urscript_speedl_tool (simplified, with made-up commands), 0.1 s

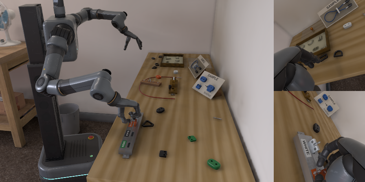R -29 564 944, 22 97 -10, 86 -14 50, 6, tips 17 31 108, 25 62 109, 6 44 75, -13 40 67. L -38 443 1807, 0 100 0, -98 0 -18, 96, tips 17 13 122, 29 -106 123, 6 -107 125, -18 -107 121. Base. Camera 592, -1 40 91, 100 2 0

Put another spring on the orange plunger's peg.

right: speedl(in_tool([0.000, 0.000, 0.000, 0.00, 0.00, 0.00]), a=5)
right: rq_move(255)
right: set_thumb([0.000, 0.030, 0.000])
right: set_index([-0.010, -0.030, 0.000])
right: set_middle([0.000, 0.000, 0.000])
right: set_ring([0.000, 0.000, 0.000])
left: speedl(in_tool([0.000, 0.000, 0.000, 0.00, 0.00, 0.00]), a=5)
left: rq_move(0)
left: set_thumb([0.000, 0.000, 0.000])
left: set_index([0.000, 0.000, 0.000])
left: set_middle([0.000, 0.000, 0.000])
left: set_ring([0.000, 0.000, 0.000])
set_base([0.000, 0.000, 0.00])
